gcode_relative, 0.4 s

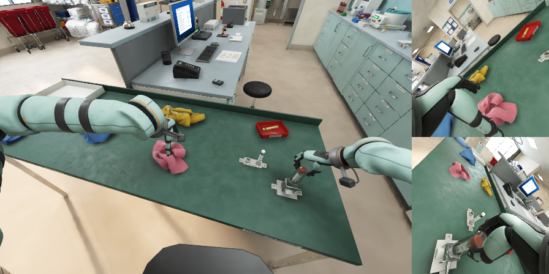R 417 -317 162, -1 -2 -100, 77 64 -2, 26, tips 12 19 104, 18 59 105, 3 57 105. L 429 144 266, 0 0 -100, -100 0 0, 81, tips 13 10 103, 18 -89 104, 3 -89 105. Base. Camera 99 6 641, 69 5 -72, 7 -100 0

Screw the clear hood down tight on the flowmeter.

T1 G91 G1 X0.5 Y-0.2 Z-0.1 A0.2 B0.0 C-44.9 S11.2
T2 G91 G1 X0.3 Y-0.6 Z0.0
